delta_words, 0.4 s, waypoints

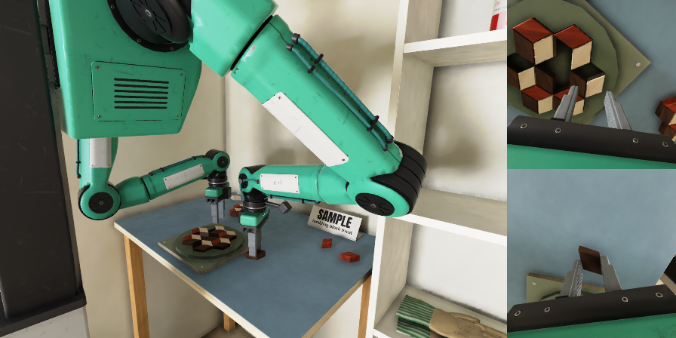R 5 390 730, 0 100 1, -34 1 -94, 28. L -124 378 935, 0 100 0, 28 0 96, 42. Camera 452, 0 21 98, 100 0 0

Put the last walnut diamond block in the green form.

R left 74 up 15 away 65 ccw 2 close 28 L right 12 up 2 away 165 cw 14
